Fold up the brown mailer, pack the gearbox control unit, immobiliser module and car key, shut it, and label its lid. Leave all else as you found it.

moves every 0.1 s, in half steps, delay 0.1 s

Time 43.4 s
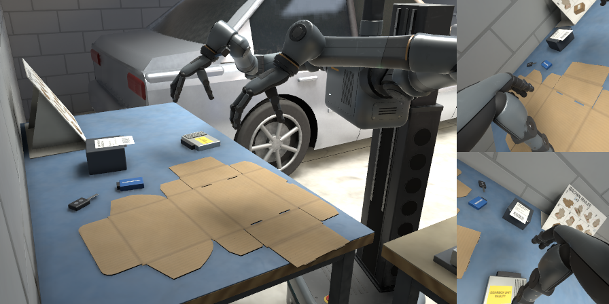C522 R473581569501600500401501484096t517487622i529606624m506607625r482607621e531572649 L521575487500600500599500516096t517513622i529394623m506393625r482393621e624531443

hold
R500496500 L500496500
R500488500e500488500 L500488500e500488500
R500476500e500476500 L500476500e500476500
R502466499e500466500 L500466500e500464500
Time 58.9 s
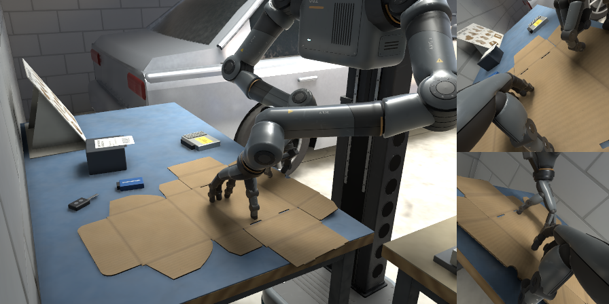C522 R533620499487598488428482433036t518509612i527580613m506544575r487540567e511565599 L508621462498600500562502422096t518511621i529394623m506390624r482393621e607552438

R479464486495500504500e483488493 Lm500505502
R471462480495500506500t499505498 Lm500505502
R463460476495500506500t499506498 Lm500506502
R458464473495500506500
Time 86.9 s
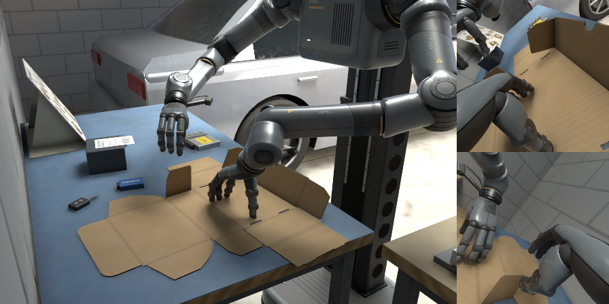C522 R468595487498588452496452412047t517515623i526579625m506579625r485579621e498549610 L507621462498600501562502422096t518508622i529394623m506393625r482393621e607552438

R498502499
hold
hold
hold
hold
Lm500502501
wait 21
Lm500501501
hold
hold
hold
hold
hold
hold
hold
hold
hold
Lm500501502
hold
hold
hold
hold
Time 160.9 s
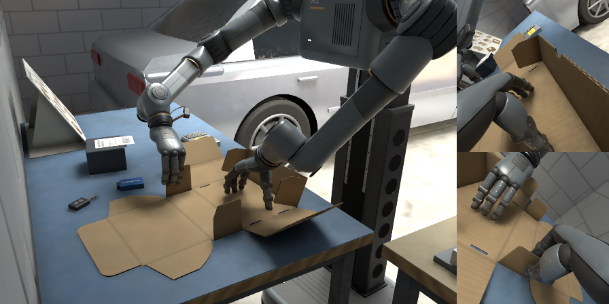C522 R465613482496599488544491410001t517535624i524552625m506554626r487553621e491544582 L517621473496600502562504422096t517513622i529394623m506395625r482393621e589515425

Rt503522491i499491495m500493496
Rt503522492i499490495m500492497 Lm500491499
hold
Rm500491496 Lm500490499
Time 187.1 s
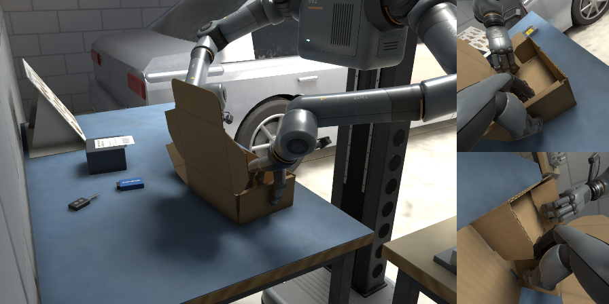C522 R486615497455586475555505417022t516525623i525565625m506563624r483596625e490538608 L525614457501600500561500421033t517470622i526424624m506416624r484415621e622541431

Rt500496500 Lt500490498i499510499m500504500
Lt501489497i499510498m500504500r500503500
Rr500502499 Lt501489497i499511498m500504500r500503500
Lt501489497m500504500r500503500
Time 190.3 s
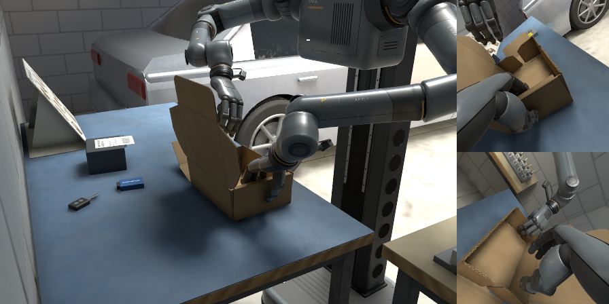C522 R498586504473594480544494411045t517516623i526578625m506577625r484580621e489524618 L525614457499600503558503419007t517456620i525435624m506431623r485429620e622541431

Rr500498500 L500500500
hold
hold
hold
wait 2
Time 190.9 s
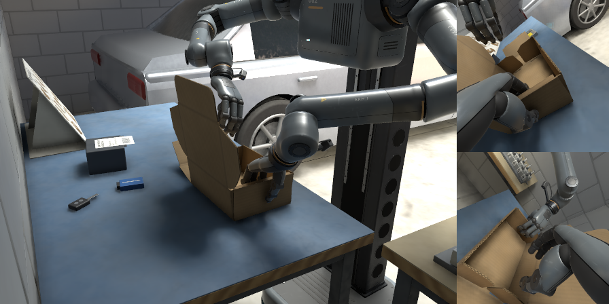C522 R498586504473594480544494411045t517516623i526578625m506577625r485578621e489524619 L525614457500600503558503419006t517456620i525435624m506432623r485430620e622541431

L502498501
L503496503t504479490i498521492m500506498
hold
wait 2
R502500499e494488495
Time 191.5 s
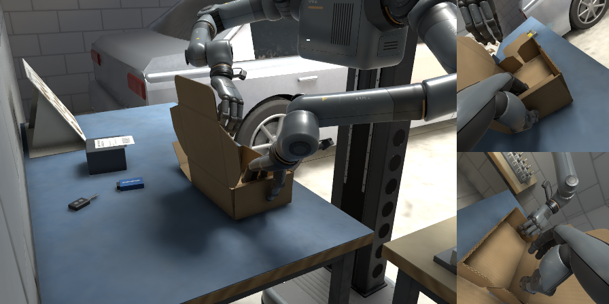C522 R498586504473594480544494411045t517516623i526578625m506577625r485578621e489524619 L526614458499600503558503419006t517456620i525436624m506432622r485430620e622541431

Re488468487
R500500500502500499500e485456484
R500500500e484450482
Re485448479
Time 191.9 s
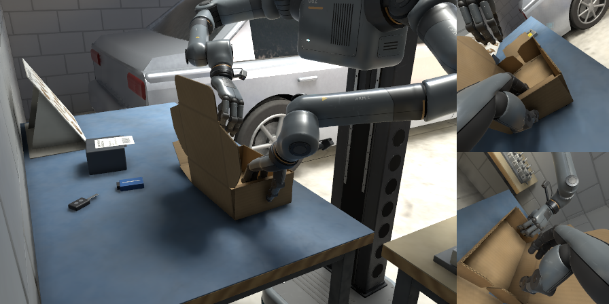C522 R498586503473594480544494411045t517516623i526578625m506577625r485578621e487518617 L526613457500600503558503419005t516456621i525436624m506432623r485430620e622541431

R502500501e487448479 Lt504480491r500504499
R502500501499500498500e490454482
Re492454480 Le498500501
R501500502e493450477
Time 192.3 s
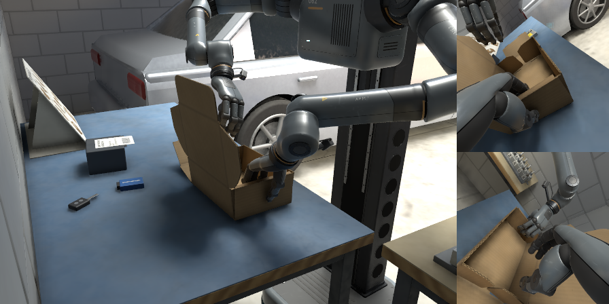C522 R498586503474594480544494410045t517516623i526578625m506577625r485578621e484508613 L526614457500600503558503419005t517456621i525436624m506433622r485430620e622541431

R523504487492496494500e493478477 L500502500498500501500
R555512462477492486500e492522473 L500506500498500499500
R578512447467492481500e493548469 L500508500495500497500e498502501
R582506441462494478500e492548461 L500508500495500497500e493496498
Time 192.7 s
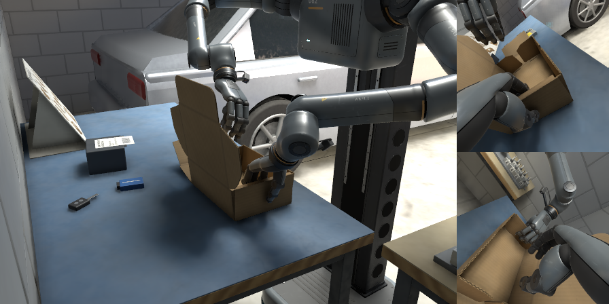C522 R504587499478594472546485413045t517516623i526578625m506577625r485578621e483504607 L526614457500600502558501419005t517456621i525436624m506433622r485431620e622542431

R582498441458498479500 L499506502495500497500
R579492443456502478500e516612497 L501508502495500497500
R569484444456510478500e526616496 L501510502497500497500
R561476446457518475500e536616495
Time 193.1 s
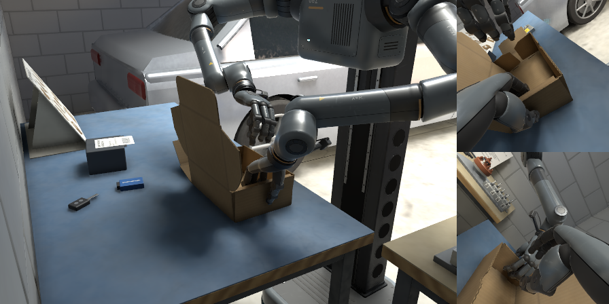C522 R521588485492583445543453423045t517516623i526578625m506577625r485578621e483521602 L526615457502600498558497419006t517457621i525436624m506433622r485431620e621541431

R547474448459526475500 L500510500499500498500
R534474454461534476500
R521476464468540476500
R508480472477544478500
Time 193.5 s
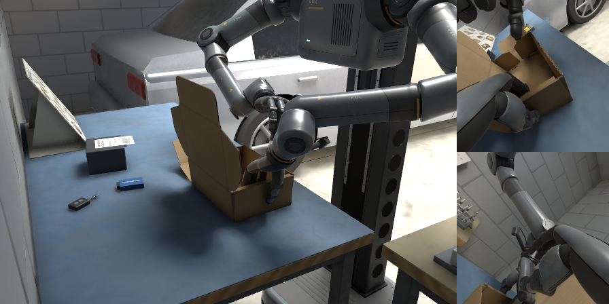C522 R532583474494566425524428435045t517516623i526578625m506577625r485578621e492544600 L525615457503600497558496419005t517457621i525437624m506433622r485431620e620541431

R500486481485546477500 Lm500506498
R495496489491550478500e572572490
R493504496500550479500
R493510504508550479500
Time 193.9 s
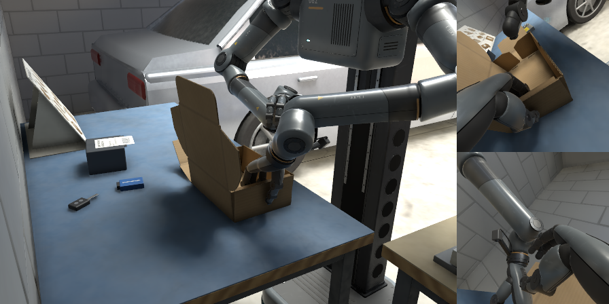C522 R533579469476556421487417445045t517516623i526578625m506577625r485578621e506562598 L525615458503600497558496419005t516457621i525437624m506434622r485431620e620541431

R496516514514548477500
R500522521520546477500
R508526525525542478500e580538482 L504510499
R513526529530540476500
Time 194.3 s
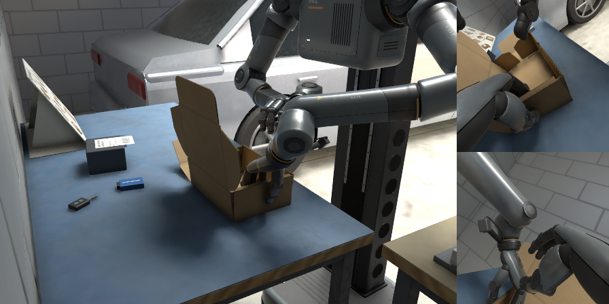C522 R533583472461568438455427448045t517516623i526578625m506577625r485578621e524574596 L525615458502600497558496419005t516457621i525437624m506434622r485431620e620541431

R523526533534534475500
R529526535538530474500e568518469
R532530509532522480500e553510455 Lt505480491r500503499
R531540465519512488500e545504440
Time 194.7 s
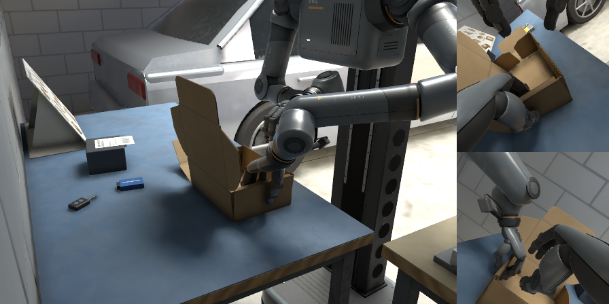C522 R538589480463587467430450449045t517516623i526578625m506577625r485578621e540579590 L525615458502600497558496419005t516457621i525437624m506434622r485431620e620541431

R525546438511506495500e535498435
R516546435e522494441
R508534451
R502516479
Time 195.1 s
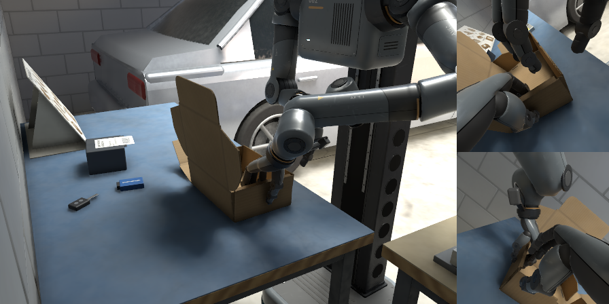C522 R544599471466591478424460449045t517516623i526578625m506577625r485578621e548579577 L525615458502600497558496419005t517457621i525437624m506434622r485432620e620541431

hold
hold
hold
R486516496500498500500
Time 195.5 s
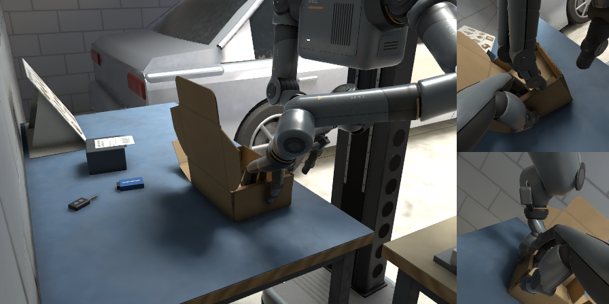C522 R544601468466591478424459449045t517516623i526578625m506577625r485578621e548579575 L525615458503600497558496419005t517457621i525437624m506434622r485432620e620541431

R477530494
R482532497500498500500
R493528498
R499526498 L502510499497500497500
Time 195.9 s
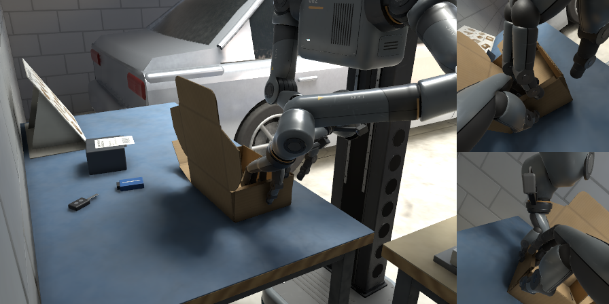C522 R541605467466591477425459448045t517516623i526578625m506577625r485578621e547579576 L525615458503600497558496419005t517457621i525437624m506434622r485432620e620541431

R498532499 L500512500492500494500
R496534499 L498514501491500492500
R495536497 L498514501491500492500
Rm500495503 L498516501493502490500
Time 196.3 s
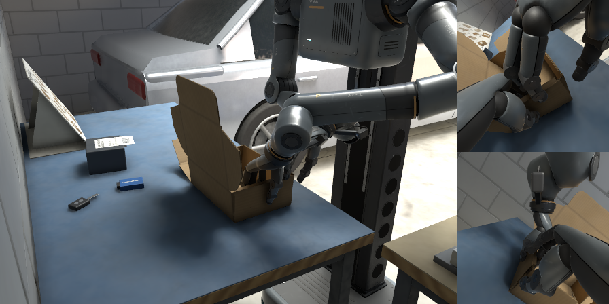C522 R541606468464590475426456449047t517516623i526578625m506581623r485578621e546579577 L525615458505600493558491419005t517458622i525437624m506434622r486432619e619541431

Rm500494503 L498516501493502492500t504478490i499518493m500505497
Rm500492503 L499516498496500495500
R491532497506498492500 L499516498499500496500
Rm500491503
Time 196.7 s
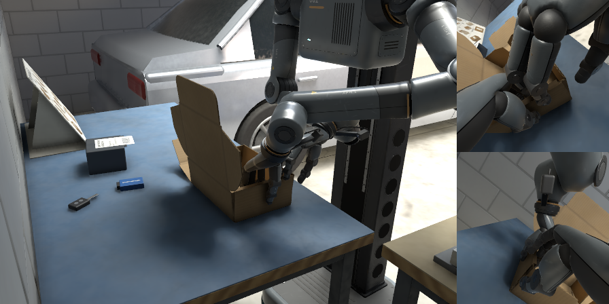C522 R541606468463589475426455450048t517516623i526578625m506582623r485578621e547579576 L525615458509599487558485420006t517459622i525438623m506435621r486433619e616541431

Rm500490503
Rm500490503 Lt504479491i499515495m500503499
Rm500489503 Lt503482493i499513496r499501500
Lt503484494i499512496m500501500r499500500
R491540497m500489502 Lt503486495i500511497r499500500
R491542497m500489501 Lt503487495i500509497m500501500r499500500
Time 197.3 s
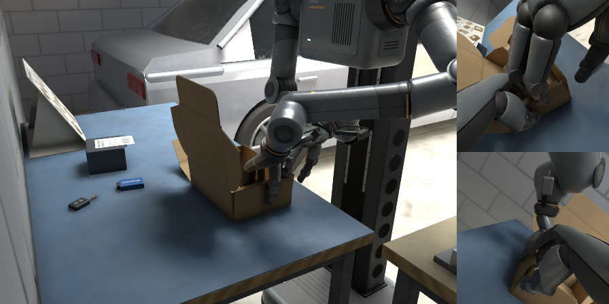C522 R541606468463589474427454450047t517516623i526578625m506580625r485578621e546579577 L525615458509599487558484420006t516459622i525438624m506435621r486433619e616541431

R491544497m500488501 L501514498504502501500t502488496i500508498m500499500r500499501
L499510498509502503500t502490496i500507498
Rm500487500 L499506498512504505500i500507498
R491540497 L498502499512504507500t501490496m500497502
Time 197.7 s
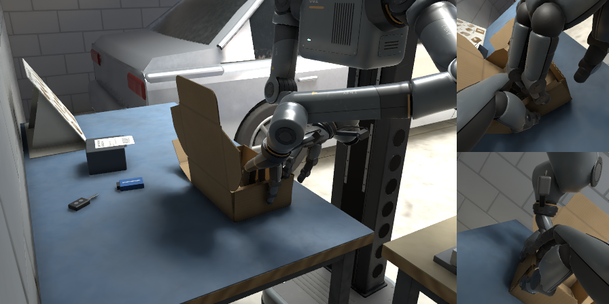C522 R541606468462589473427454450047t517516623i526578625m506580625r485578621e546579577 L525615458507599489557487419007t516460623i525438624m506434621r486432620e617541431

R489522499m500486500 L498500501512504507500t501489496i500507498m500498502
R492502500 L496496501512504507500t501487496i500508498r500501500
R496484501e499500498 L496494501512504507500
R504470505e499498498 L496490501511504507500m500501500
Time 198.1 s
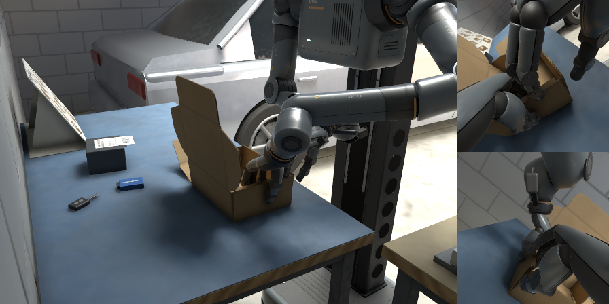C522 R541605468464590475426456449045t517516623i526578625m506576626r485578621e546579577 L525615458503600498555497417009t516460622i525438624m506432623r486432620e619541431

R506472506m500496498 L498492501506502505500t502492497i500508497
Rm500507499 Lt502495498i500507498m500499500
Rm500510500 L502500501t502497499i500505499m500498501r500501500
Rm500509500 Lt501497500i500504499
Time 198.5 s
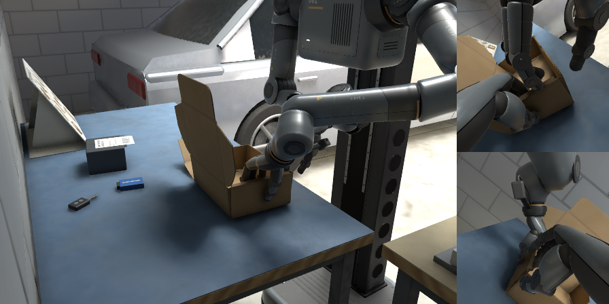C522 R541601468466591477425459448040t517516623i526578625m506567625r485578621e546579577 L524613459499600503554503416007t516459622i525437624m506433623r485431620e620541431

R495500504502498499500 Lt502494498i500506498
R469492530504482499500 Lt503486495i500510497m500503499r500502500
R443482561508464498500 Lt504480491i499514495m500505498r500503499
R429478576510456497500e407482612 Lr500504499
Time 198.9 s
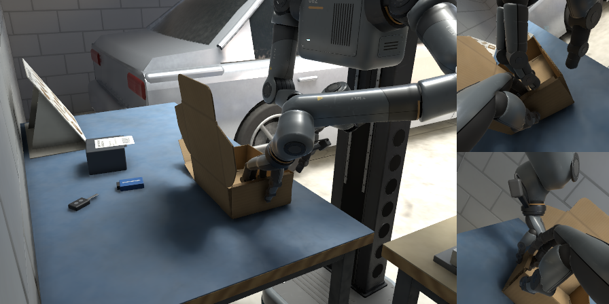C522 R539600471468592476428460443045t517516623i526578625m506577624r485578621e543579581 L525613458499600503554503416008t516459623i525437625m506431624r485432621e620541431

R427478577510454497500e402464611 Lt503481492i499515495
R430480572511454496500e405446606
R436484565511454496500e409428599
R442490557512454498500e412412588
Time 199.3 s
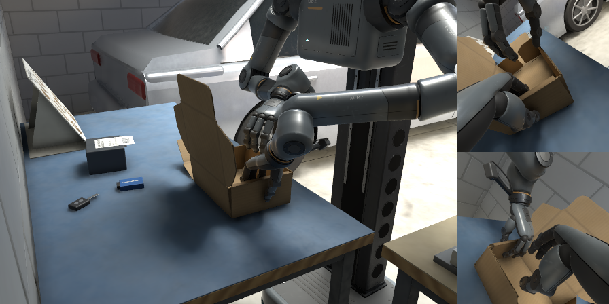C522 R524595487480595475450468419045t517516623i526578625m506577624r485578621e524572606 L524613459499600503554503416006t516458622i525437625m506434623r486432620e620541431

R444496550512454498500
R446500548511454496500
R447504545511454495500
R449504545511452496500
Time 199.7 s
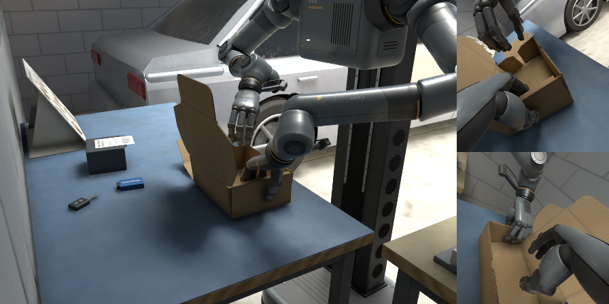C522 R512594500490597477481476405045t517516623i526578625m506577624r485578621e506551622 L524613459499600503554503416006t516458622i525437625m506434623r486432620e620541431

R449504545513454496500
R452504542511462495500
R457506536509468495500
R463506530510472497500
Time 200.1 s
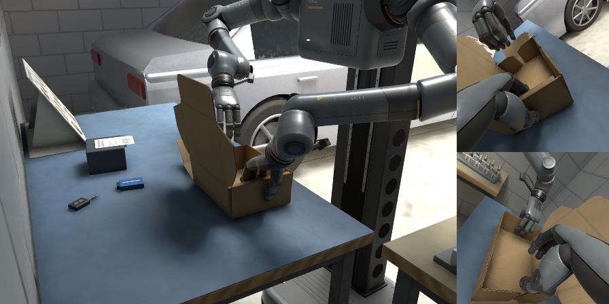C522 R503593508499598482510482402045t517516623i526578625m506577624r485578621e493523626 L524613459499600503554503416006t516458622i525437625m506434623r486432620e620541431

R476502518506482498500
R492502507504494499500
hold
hold
